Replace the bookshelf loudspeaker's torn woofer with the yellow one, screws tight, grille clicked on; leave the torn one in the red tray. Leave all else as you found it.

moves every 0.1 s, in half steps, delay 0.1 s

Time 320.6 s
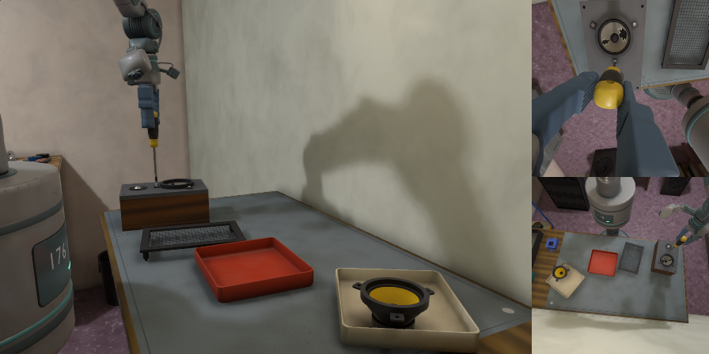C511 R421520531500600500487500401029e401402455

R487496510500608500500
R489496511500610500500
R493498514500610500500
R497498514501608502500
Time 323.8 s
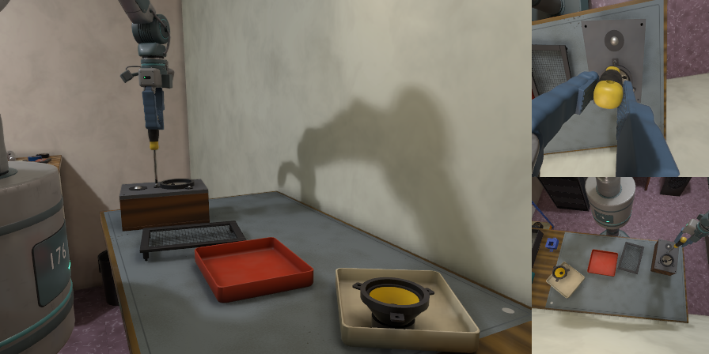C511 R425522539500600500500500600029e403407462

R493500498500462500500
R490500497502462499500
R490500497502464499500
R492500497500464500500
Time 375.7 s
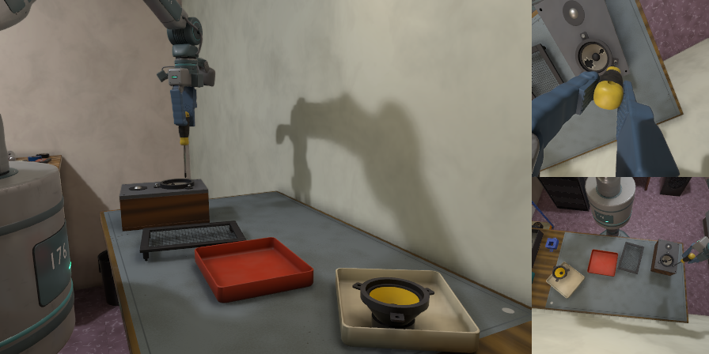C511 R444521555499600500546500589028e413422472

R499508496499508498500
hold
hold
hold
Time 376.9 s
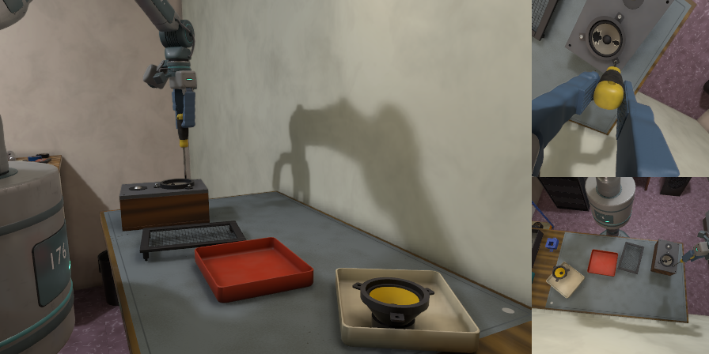C511 R439523556501600500442500581028e410421473

R486498486501386502500
R489498483499386503500
R491498482498388501500
R494498481498388501500
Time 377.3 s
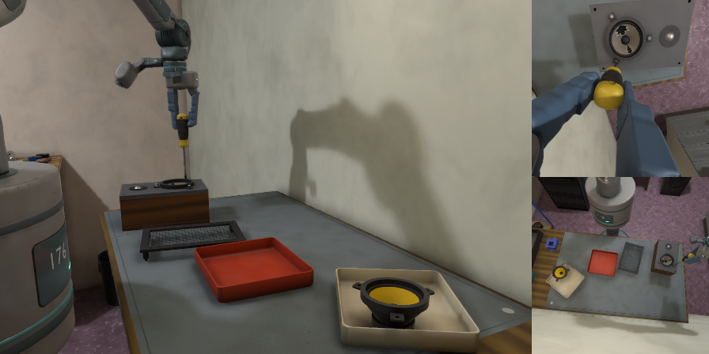C511 R436523554500600501400500498028e409419471

R499498481498386501500
R503498481498386501500
R506498483497388499500
R507498484499388498500
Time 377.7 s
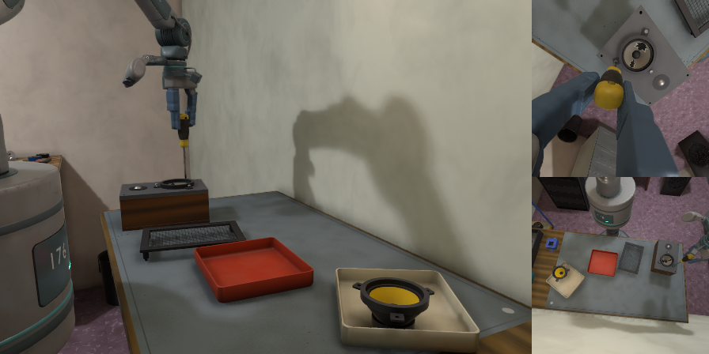C511 R437523551499600501437500422028e410417469

R510498487499386498500
R513498489499386498500
R514498492501386497500
R516498496501386497500
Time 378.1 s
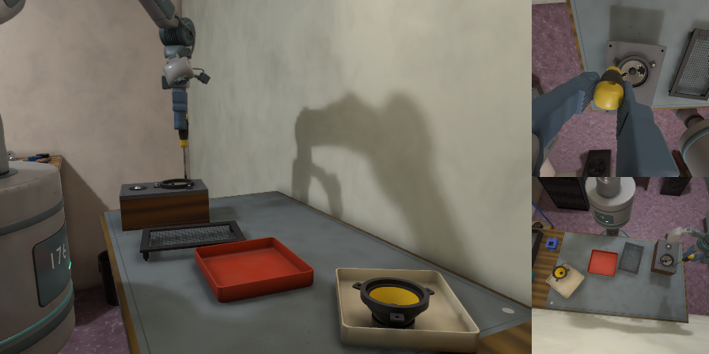C511 R439523549498600500519501402028e411416468

R515498500500388496500
R512496504502396495500
R507488502503434497500
R499480496501486497500
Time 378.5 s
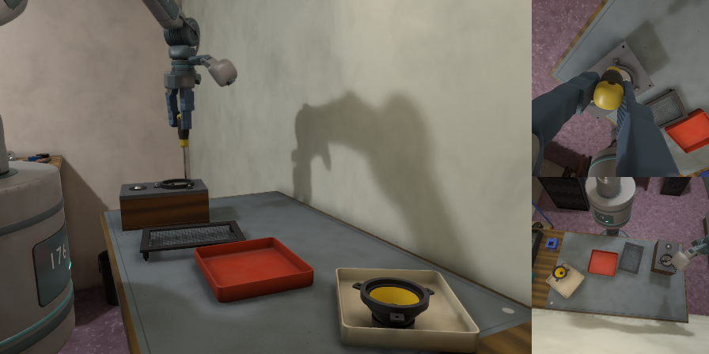C511 R442523549499600499579501439028e412417469

R491482493501546497500
R484492491500592500500
R481498495500612500500
R483498500498614501500
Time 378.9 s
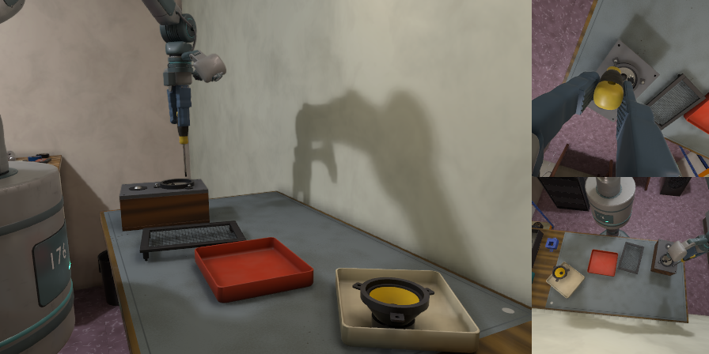C511 R441520548500600500561500421028e411415467

R482498503499614503500
R483498505499614503500
R486498508498614501500
R489496511498614501500
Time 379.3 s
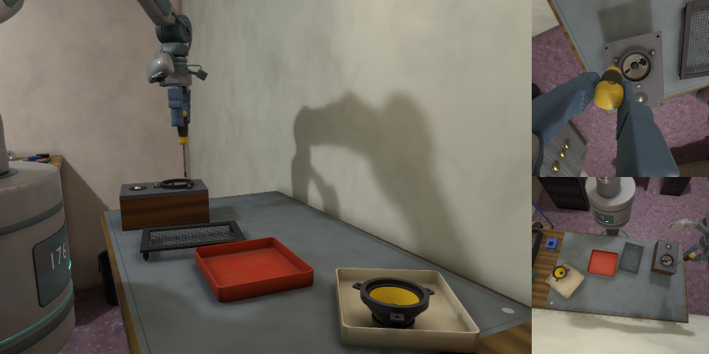C511 R437521550500600500468500405028e410415468

R492496512501616502500
R494496513501616502500
R499498513500614500500
R503498514500614500500
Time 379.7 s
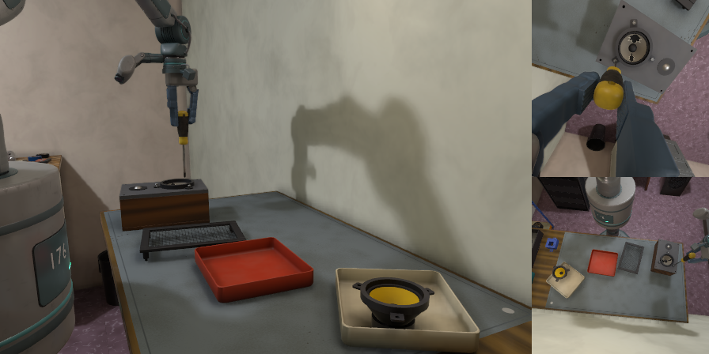C511 R436521553499600500406499465028e409417470

R507498512500616500500
R510496509500616500500
R511496506500614500500
R512498504500614500500
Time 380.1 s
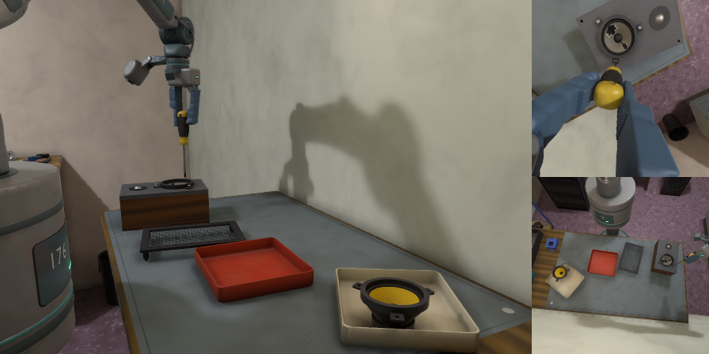C511 R438521556499600500408499540028e410420472

R513498501500614500500
R514496499499616498500
R515496494499616498500
R513496490499614498500
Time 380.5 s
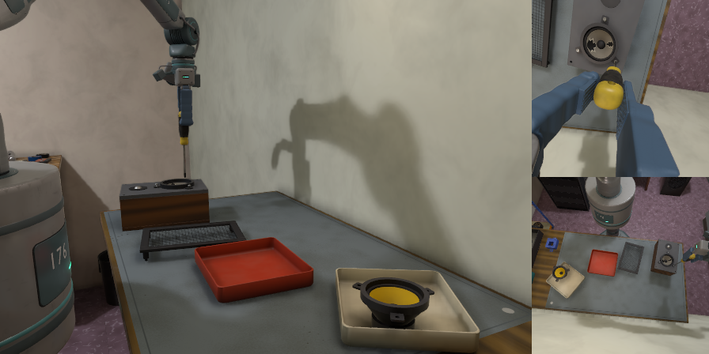C511 R441521557499600500483500599028e412422473

R510496487499614498500
R507498486499606498500
R503504490500558500500
R499508496500510500500
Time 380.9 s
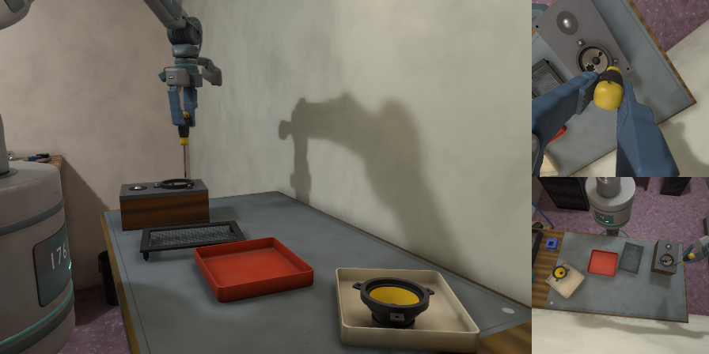C511 R444521555499600500559500581028e413421472

R497506499499494498500
hold
hold
hold
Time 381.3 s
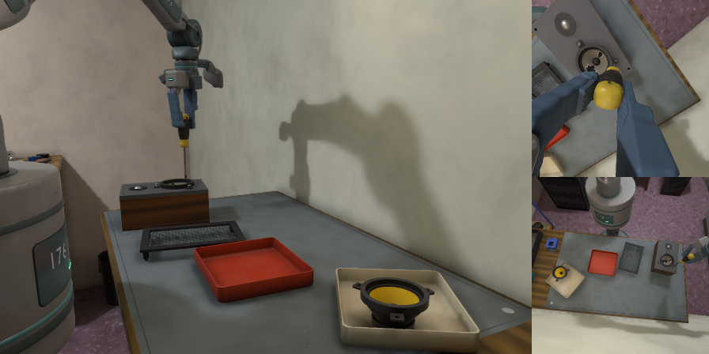C511 R444523555500600499557500582028e413422472

R494498502503452501500
R488498507503404501500
R481498507502386499500
R480498504503386501500
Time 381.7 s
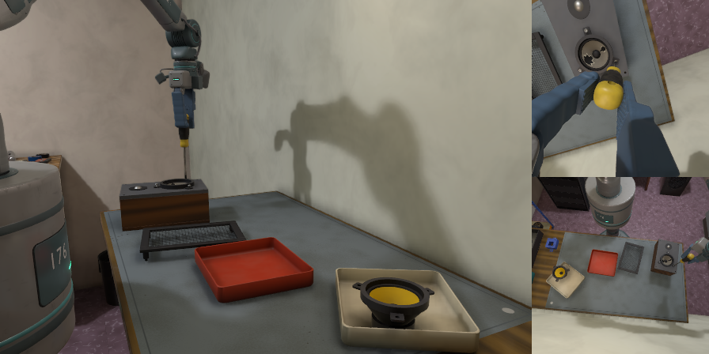C511 R443523556500600500525500597028e413422473

R480498499501388504500
R481498497501388504500
R482498492501386502500
R483498490501386502500
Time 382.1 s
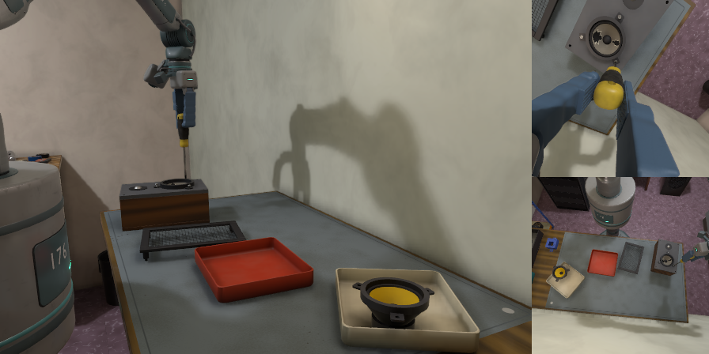C511 R439523556501600501433500575028e411421473

R486498486499388503500
R490498485499388503500
R491498482499388503500
R494498481500386500500
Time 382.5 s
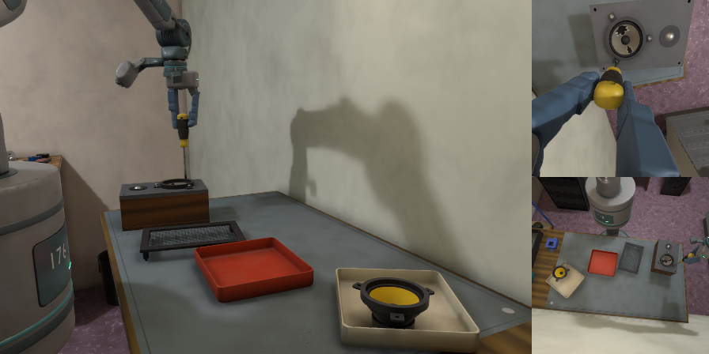C511 R437523554500600501400500498028e409419471

R499498481500386500500
R502498482498388501500
R506498483497388499500
R507498484499386498500
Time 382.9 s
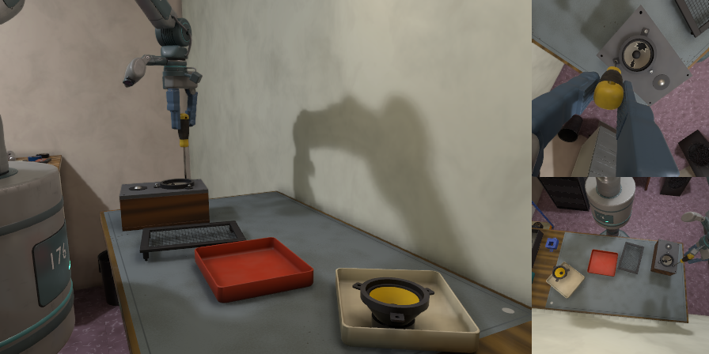C511 R437523551499600502429500430028e410416469

R509498486499386498500
R513498489499386498500
R514498492501386497500
R514498497500388496500
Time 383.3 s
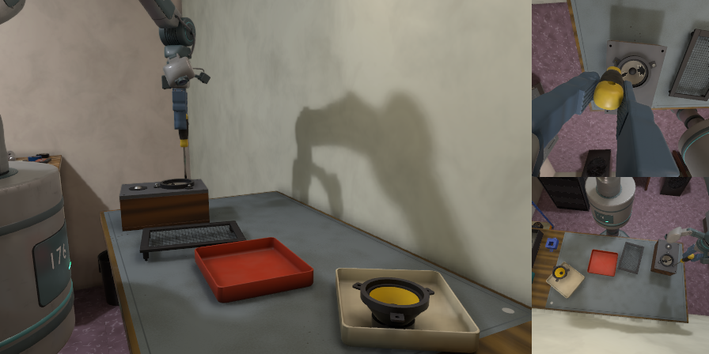C511 R440523549498600501519501402028e411416468

R513498501500388496500
R512496504503394497500
R506488500503434497500
R499480496503486497500
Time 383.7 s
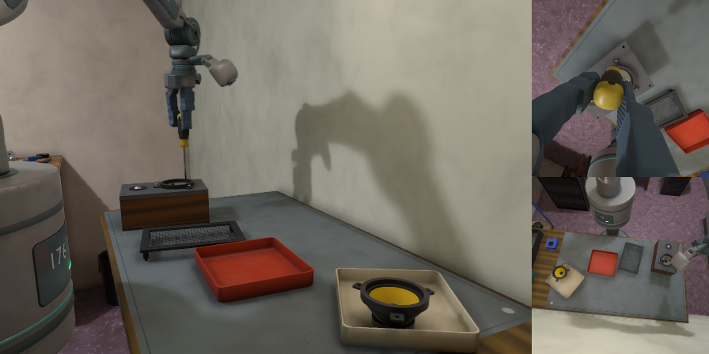C511 R443522549498600500583501445028e413417469

R489482494501546497500
R484492493500594500500
R483500496498612501500
R482500498497614503500
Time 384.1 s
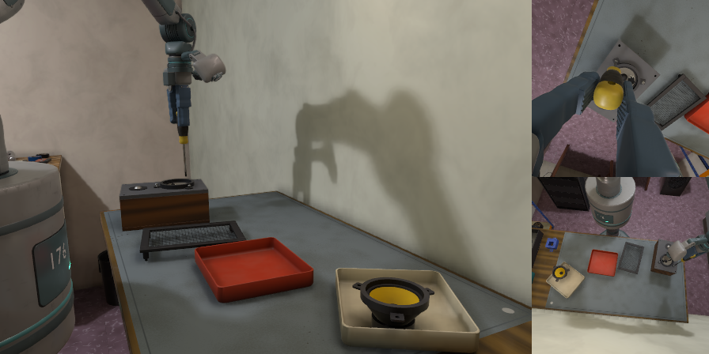C511 R441520548500600501552501414028e411415467

R484498502499614503500
R485496506498614501500
R486496508498614501500
R489498511498614501500
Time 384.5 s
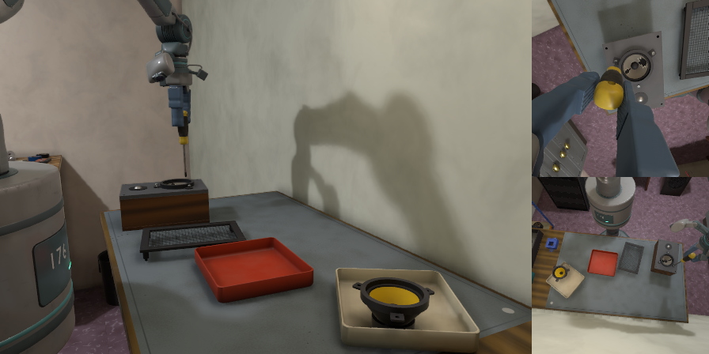C511 R438521549500600500478500402028e410415468

R492496512499614503500
R494496513501616502500
R499496513500616500500
R503498512500614500500
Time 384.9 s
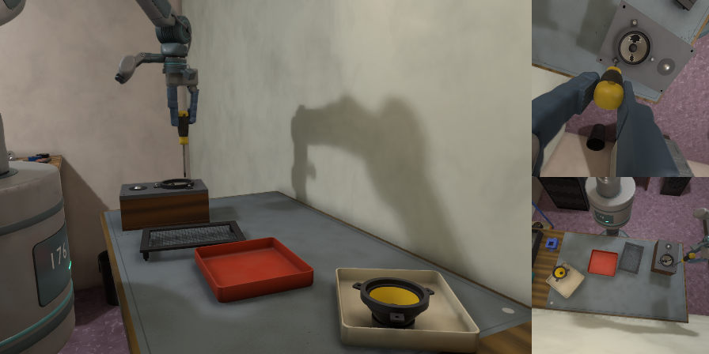C511 R436521553499600500406499465028e409417470

R507498512500614500500
R510496509500616500500
R511496506500616500500
R512498504500614500500
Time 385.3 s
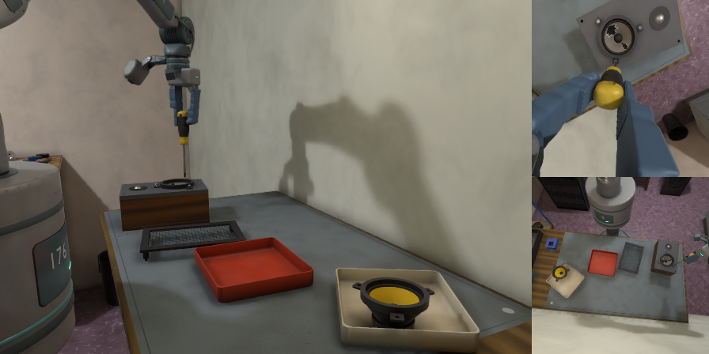C511 R438521556499600500408499540028e410420472

R513498501500614500500
R514496499500616500500
R514496492499616498500
R513498489499614498500
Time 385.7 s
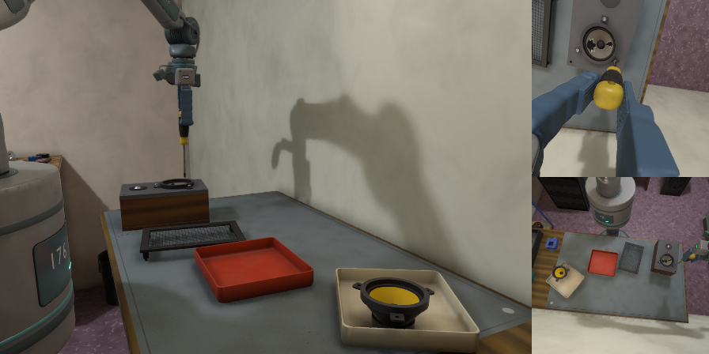C511 R442521556499600501483499599028e412422473

R510496487499614498500
R507496486500606500500
R503502490500558500500
R499510496497508499500
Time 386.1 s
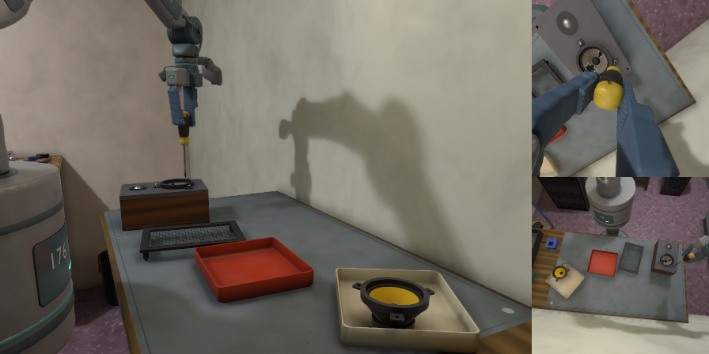C511 R444521554499600501559499581028e413420471

hold
R497500499500498500500
hold
hold
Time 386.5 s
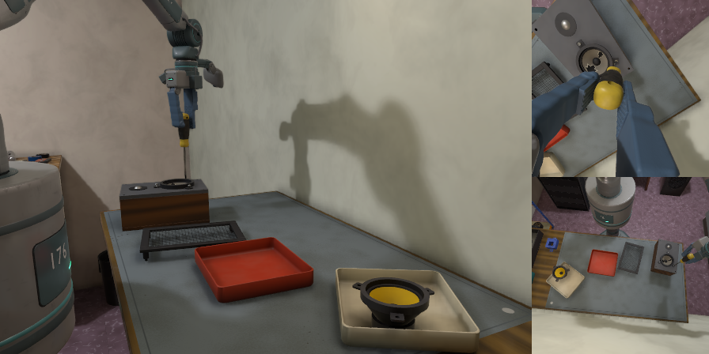C511 R444523554500600500557500582028e413421472

R493498503502452499500
R487500510502402499500
R482500509502386499500
R481500506501386502500
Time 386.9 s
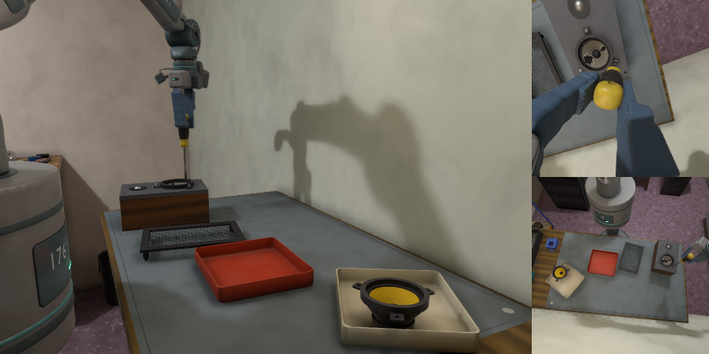C511 R442522556501600500514500599028e412422473

R480500499501386504500
R481500497501388504500
R480500493501388502500
R481500490501386502500
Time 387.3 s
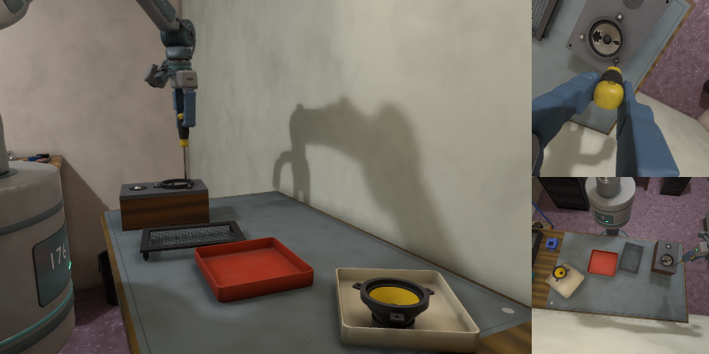C511 R440522556501600501442500582028e411421473

R483498485499386503500
R489498483499386503500
R491498482499386503500
R494498481498388501500
